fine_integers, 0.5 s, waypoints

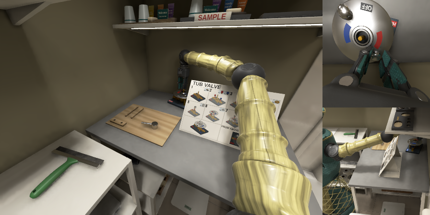R 856 -670 126, 0 0 -100, 97 23 0, 28. Base. Head -30 31. Camera 128 -47 495, 74 -43 -52, -51 -86 0
85602,-67007,12591,-19467,-24642,-17,2837,0,0,0,-5304,5409

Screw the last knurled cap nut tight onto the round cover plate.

85658,-66996,12326,-6978,-30693,-64,2840,23,2,-10,-5301,5408
